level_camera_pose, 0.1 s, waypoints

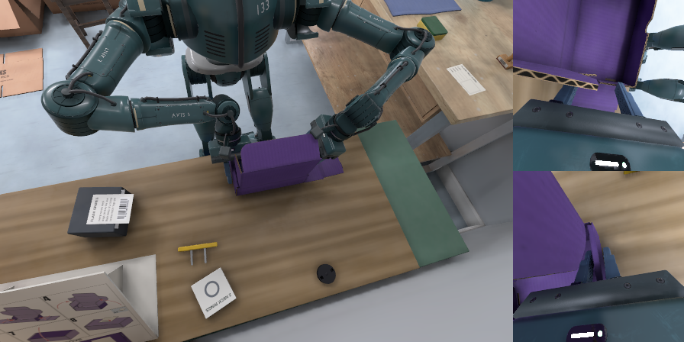R -14 651 247, 13 82 -55, -97 0 -23, 19. L 193 615 317, -39 92 -8, -20 -1 98, 65. Base. Camera 1463, 7 92 38, 100 -8 0
R496663312513582445403500477019 L548654329461592492480499598065 B500500500

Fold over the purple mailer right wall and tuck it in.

R497661312520583448404507473030 L549656329461592493479499598064
